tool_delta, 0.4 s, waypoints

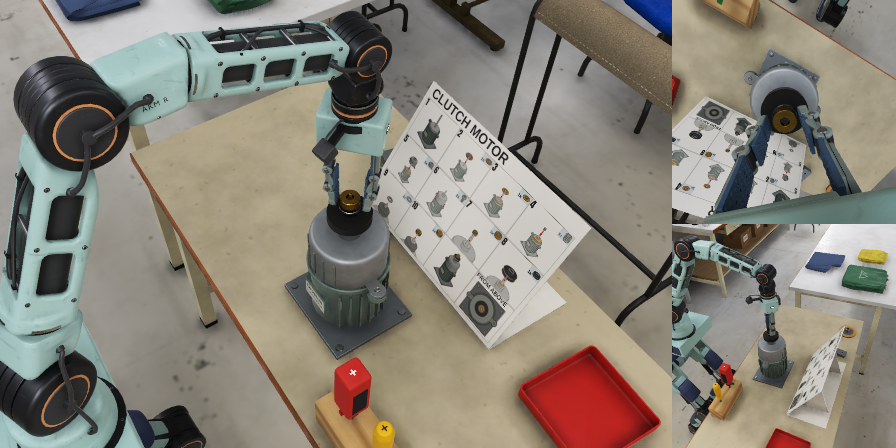R 25 812 699, -1 100 0, -97 -1 25, 42. Base. Camera 1130, 0 79 62, 100 0 0

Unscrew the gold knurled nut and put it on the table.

R500500500500500521500
